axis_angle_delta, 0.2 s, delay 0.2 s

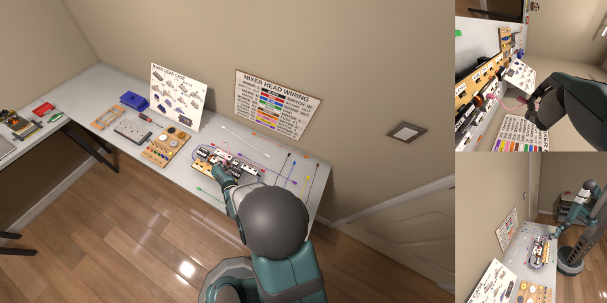R -6 610 222, 41 75 -52, -77 59 23, 0, tips 15 43 108, 19 52 110, 7 46 62. Base. Head 82 58. Camera -50 241 930, 7 52 -85, 99 -14 0

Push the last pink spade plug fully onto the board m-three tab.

position: -2.7 1.4 0.2; rotation: 0.59 -0.75 0.31 21.0; thumb: 0.5 1.7 -1.1; index: 0.4 -1.7 -1.3; middle: 0.0 0.0 -0.1
base: 0.0 0.0 0.0
